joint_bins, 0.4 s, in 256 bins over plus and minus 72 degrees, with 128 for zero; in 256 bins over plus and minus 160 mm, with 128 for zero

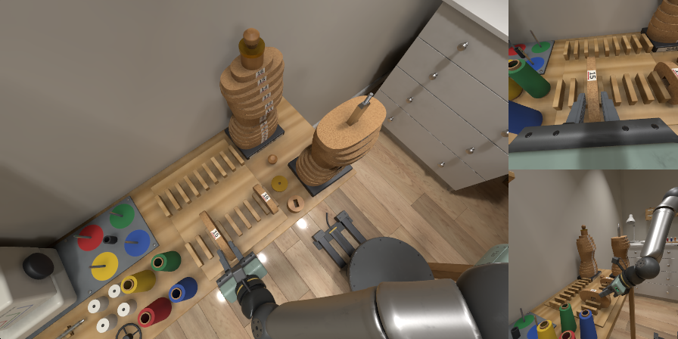R joints -45 65 19 77 80 -53 126, 563 514 80, 81 0 -59, 0 -100 0, 26. Torso joints 543. Base. Camera 505 450 756, 28 -19 -94, -61 -79 -2

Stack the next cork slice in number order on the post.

129 131 128 124 128 129 126 1 128 128 128 128
